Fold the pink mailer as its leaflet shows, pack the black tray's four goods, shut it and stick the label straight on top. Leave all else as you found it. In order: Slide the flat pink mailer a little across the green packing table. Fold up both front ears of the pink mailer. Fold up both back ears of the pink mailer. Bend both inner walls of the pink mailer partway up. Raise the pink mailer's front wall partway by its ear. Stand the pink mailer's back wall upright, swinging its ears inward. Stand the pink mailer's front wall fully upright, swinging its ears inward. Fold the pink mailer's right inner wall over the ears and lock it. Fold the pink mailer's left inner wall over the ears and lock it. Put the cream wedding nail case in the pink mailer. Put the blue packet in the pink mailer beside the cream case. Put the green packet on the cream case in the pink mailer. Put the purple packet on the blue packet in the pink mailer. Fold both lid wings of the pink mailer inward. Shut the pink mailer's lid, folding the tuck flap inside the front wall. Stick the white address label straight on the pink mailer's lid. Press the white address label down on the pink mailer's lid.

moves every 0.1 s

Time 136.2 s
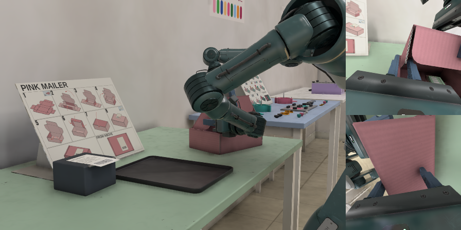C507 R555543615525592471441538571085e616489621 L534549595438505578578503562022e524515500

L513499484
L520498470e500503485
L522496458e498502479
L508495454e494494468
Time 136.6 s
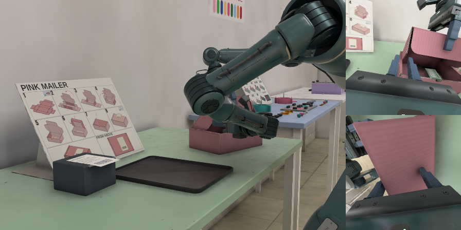C507 R555543615525592471441538571085e616489622 L542548581438505578579503562022e524516494

L483493455e488481456
R501505500504500504500 L465492462496501503500e486469453
R503510497511500509500e522503520 L462494472490503509500e487465459
R506516494517501514500 L466495482484504514500
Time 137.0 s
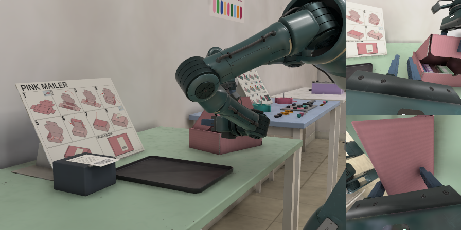C507 R556545615519595477439530573085e620490625 L531545568439507579579511560022e519506477

R507519493519501516500 L471496490482504517500
R507522493520500517500 L475498494480505518500
R506523494520500517500 L476499495480505518500
R505519495516500514500 L477498495480505518500e498478488
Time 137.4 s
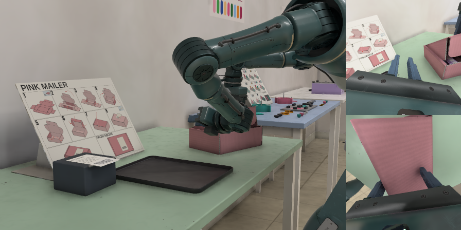C507 R558553612493599510437488576086e631493633 L518544564442515580575550544022e517495468

R503512497508500507500 L477498495480505518500e498478489
L477498496480505518500
L476499495480505518500
L476498495481505518500e503489487
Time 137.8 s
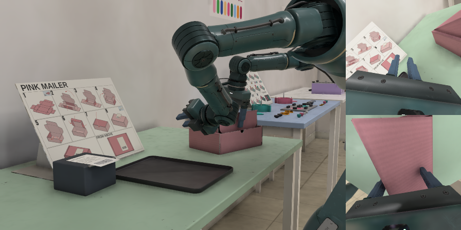C507 R559554611489598514437482575086e633494634 L509543562443523579560577520022e516487463

L476498495480505518500e504491485
L477498495480505518500e503491489
L476498494480505518500e502490493
L476498494480505518500e502492493
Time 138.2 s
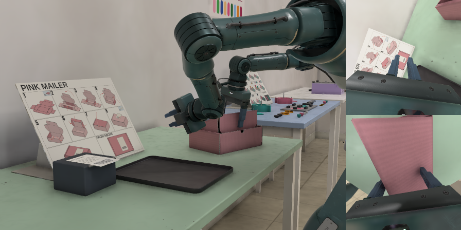C507 R559554611489598514437482576086e633494634 L499542560442531575538592492022e518483458

L476498494480505518500
L481498496484504515500
L489499498491502508500
hold
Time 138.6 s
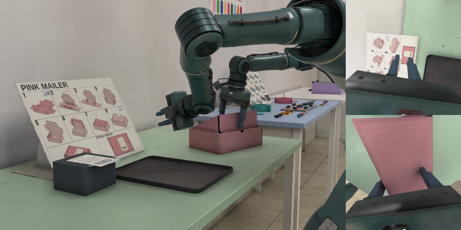C507 R559554611489598514437482576086e633494634 L492541558440535572522594473022e518481457

hold
hold
R502504498499500499507
R504506496499500499516
R505507494
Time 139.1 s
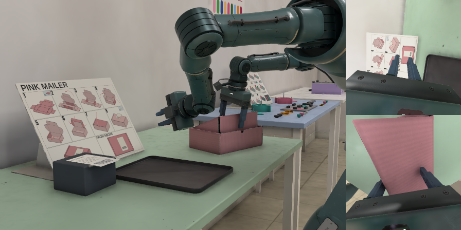C507 R559555611488598514437482575086e633494634 L492541558440534572522594474022e518481457

R506507493499500499524
R506507493 L500500500
R505508495498500499500
R504510497496500497500
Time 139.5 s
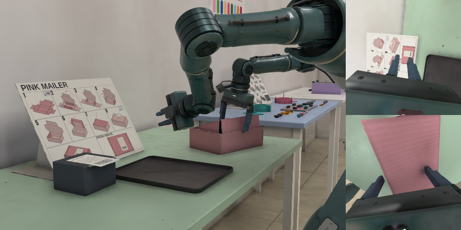C507 R561557608488598514437482576110e634495634 L493541558440534572522594474022e518481457

R503511498494500495500
R502512498494500494500
R501512499494500495500
R501508500496500496500
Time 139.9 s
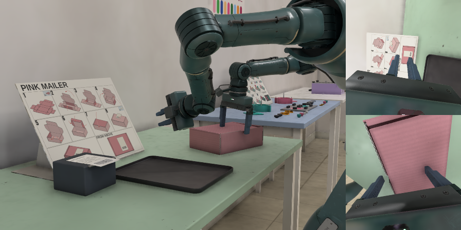C507 R562560608494600507436491576109e633497633 L492541558440534572522594474022e518481457

hold
hold
R501493500
R501481501498501499460e501488504
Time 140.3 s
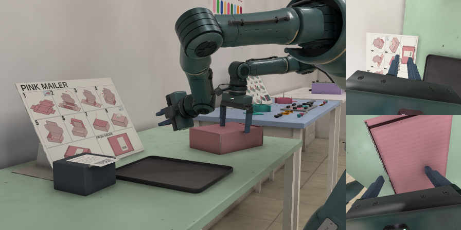C507 R562558608495600506436492577110e633497633 L492541558440535572522594474022e518481457

R501466507496505503460
R503461513494509506460
R505466520492513509460
R506474523491515512460
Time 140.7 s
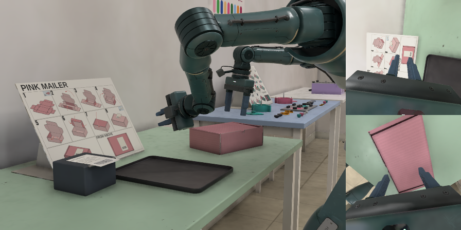C507 R563544614485599499449494586074e640491638 L492541558440534572522594474022e518481457

R506478525490517513460
R505480525490517512460
R504482523491515511467
R504485519492512509500
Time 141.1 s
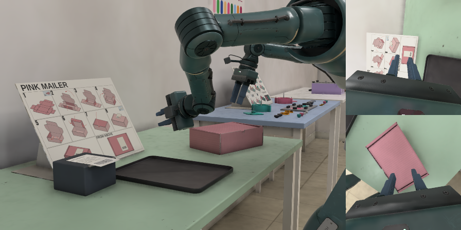C507 R565536624467594492470498596038e655492642 L492541558440534572522594474022e518481457

R503491511495507506500
hold
hold
hold
hold
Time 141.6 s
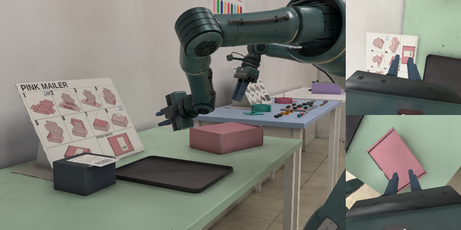C507 R566535625463593490474500597028e659492643 L492541558440534572522594474022e518481457

L496500484500498500508
L492501467500496500500
L488503450500494500500
L486503442501493500500
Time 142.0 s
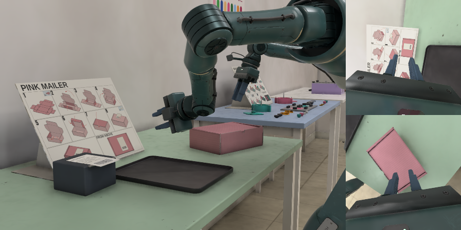C507 R566535625464593490474500597028e659492643 L490542550437534570523594474030e523480447

L485503437500492500500
L485503436500491500500
L484503436500491500500
L484503435500491500500e536492469
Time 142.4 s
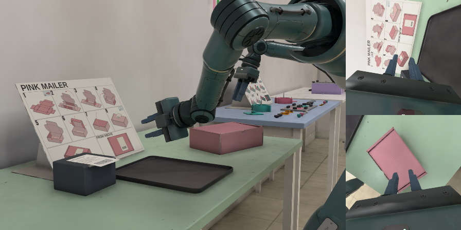C507 R566535625464593490474500597028e659492643 L483543520428534561526594478030e537477430

Re500497501 L484503435500491500500e537495471
L484503436500491500500
L485502442500492500500
L487503447500493500500
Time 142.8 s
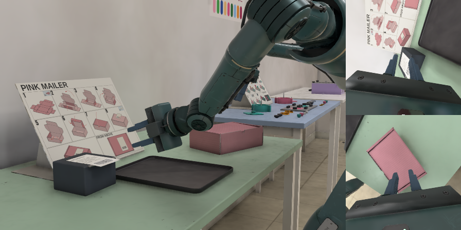C507 R566534625463593490474500597028e659491643 L476544494421534551529594481030e551474420

L490502456500494500500
L492502466500495500500
L495501481
hold
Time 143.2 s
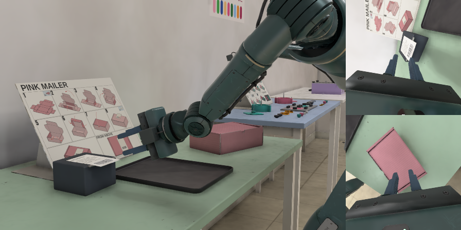C507 R566535625464593490474500597028e659491643 L473545479418534546530594483030e557474417

hold
hold
hold
L495512504
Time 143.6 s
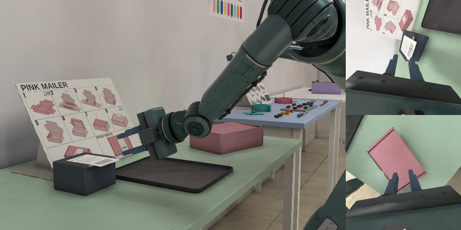C507 R566535625464593490474500597028e659491643 L473545479418534546530594483030e557474417

L489524509e468504517
L482528513e455503525
L479525515e456504528
L479516513e468504522
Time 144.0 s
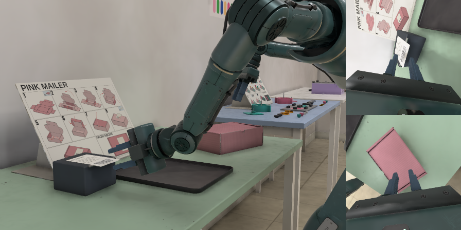C507 R566535625464593490474500597028e659491643 L465555485418534547530594483030e542476426

L483506510500500500470e481503514
L490499505e493500506
L496496502
hold
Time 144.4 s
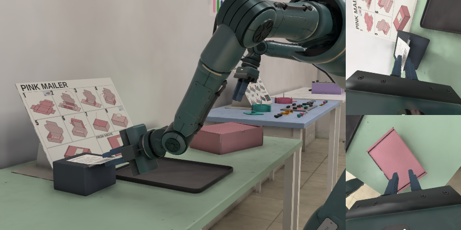C507 R566535625464593490474500597028e659491643 L462555487418534547530594483006e537476430

hold
hold
hold
R497507506 L499493501
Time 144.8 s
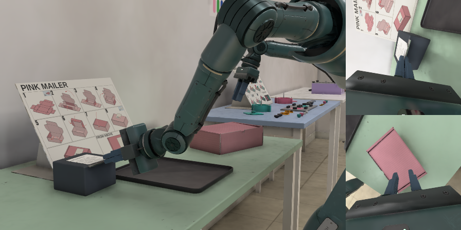C507 R566535626464593490474500597028e659491643 L461555487418534547529594483000e538476429

R494513512500501500500 L497485502
R493515515 L494479504
R493513513 L491479505
R495509508 L492478505
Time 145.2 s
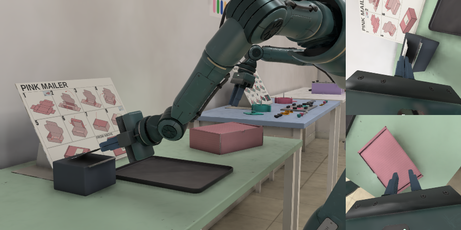C507 R563541631464593490475500597028e658493642 L459547488418534547530594483000e541475427

L492478504
L493478504
L496478505500501500500
L505479512
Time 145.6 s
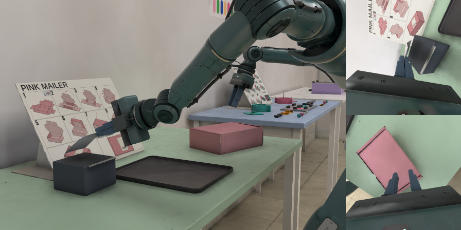C507 R563541631464593491475500597028e657494642 L457537490419534547530594483000e544473424

L516482521500502500500
L528490534500503500500
L536496543500504500500
L540501548500504500500
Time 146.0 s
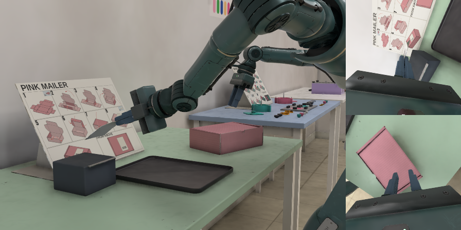C507 R563541631464593491475500597028e657494642 L469534505421534550529594482000e544471424

L541501549500504501500
L541501549500504500500
L541501549500505500500
L541502549500505500500
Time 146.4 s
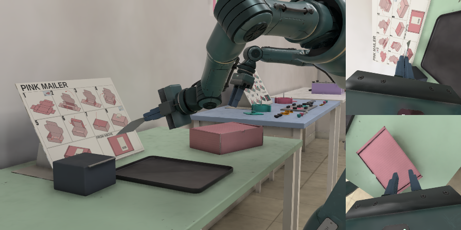C507 R563541631464593491475500597028e657494642 L486535525424534555528594479000e536474431

L541502548501505500500
L540502548501504500500
L541501549500504500500
L541501549500504500500e471524549
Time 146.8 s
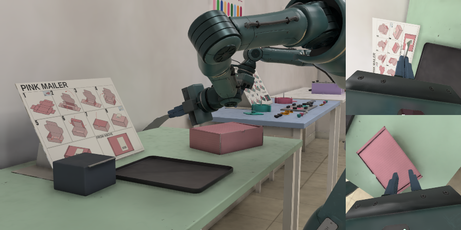C507 R563541631464593491475500597028e657494642 L504535545427534559527594478000e525484445

L541502548500505500500
L540501548500505501500
L541502548500504500500
L541502548500504500500e491526564
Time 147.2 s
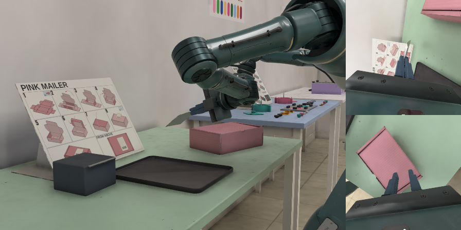C507 R563541631464593491475500597028e657494642 L521536565431534564525594477000e516495469

L541501549500504500500e497524566
L541501548500504500500e503522564
L541502548500505500500e510520562
L542502548500505500500e515518560
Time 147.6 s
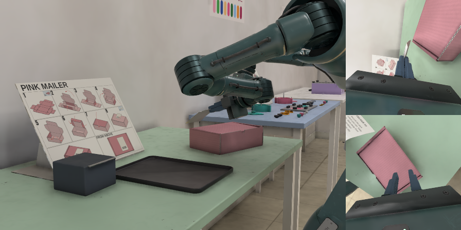C507 R563541631464593491475500597028e657494642 L536537583434534567524594475000e518504496

L541501548500505500500e519515557
L539501545500504500500e522513552
L536501542501504500500e523510546
L532501536501503499500e522507537
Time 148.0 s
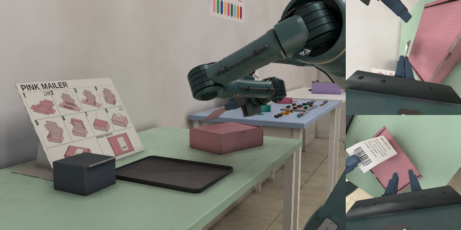C507 R563541631464593491475500597028e657494642 L554538603439534571522594474000e527510518

L527501531500503499500e520505530
L516500519500502500500e512503517
Le504501506
L500500500
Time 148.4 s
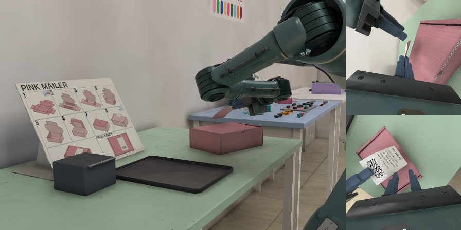C507 R563541631464593491475500597028e657494642 L560538610440534573522594474000e532511526

hold
hold
R495502496 L500506501
R489505491 L500513502500499500500
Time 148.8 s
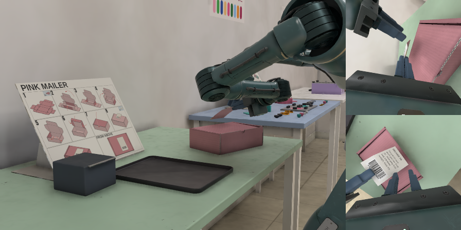C507 R562541631463593491475500597028e657494642 L560538610440534573522594474000e532512526

R486507488 L500516502
R486508488 L501516501
R487509489500499500500 L502516499
R489511490 L503516497
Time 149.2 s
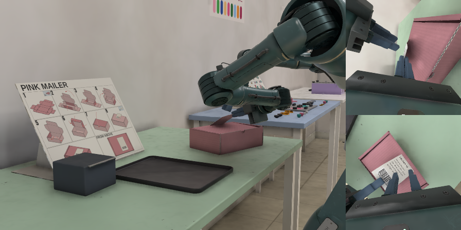C507 R556545626464593490474500597028e651496640 L560546610440534572522594474000e534515526

R490513491 L503515496
R492515493 L503515496
R493516494 L504515496
R494515495 L504513496e503504500
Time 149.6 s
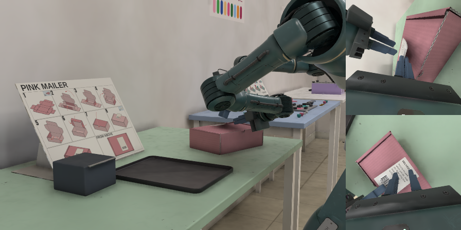C507 R553551623464593490474500597028e647499638 L561552609440534572522594474000e536518525

R497509497 L502508498
R499504499 L500503499
hold
hold
R500507500
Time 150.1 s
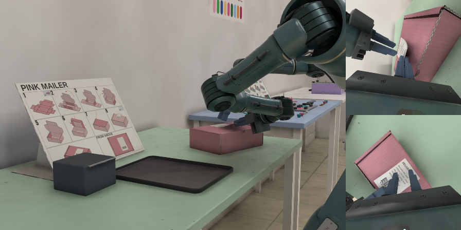C507 R552553622464593490474500597028e646500637 L562554608440534572522594474000e536518525

R500513500
R500516500
R500514500
R500509500
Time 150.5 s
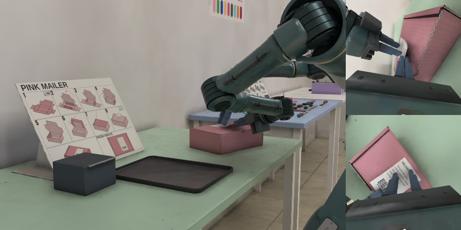C507 R552557622463593490474500597028e646502637 L562554608440534572522594474000e536518525

hold
hold
R501506500 L501497500500500500512
R500504500
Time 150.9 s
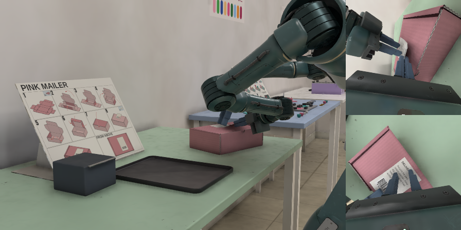C507 R552558622464593490474500597028e646503637 L561553608440535572522594473005e536518525

hold
L502499498
L507496492
L513493484
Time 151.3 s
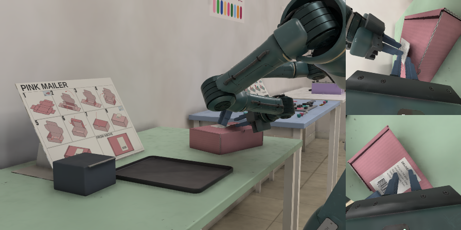C507 R552558622464593490474500597028e646502637 L562553608440534572522594474012e536518525

L519488476
R500501500 L524483471e504504501
R502494499 L525480470e505503503
R504487496 L523481473e507504505
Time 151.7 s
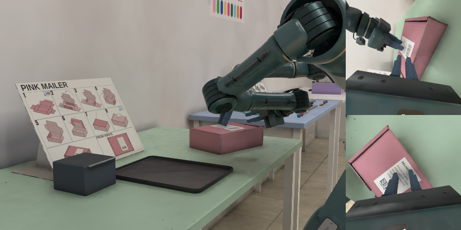C507 R552558622464593491474500597028e646502637 L571547597440535572522594473012e537520524

R508487491 L519484477
R512495486 L515487482501499500540e509508501
R514503485 L508493490501499500540e506507498
R512507486 L503498497500500500540e503504499
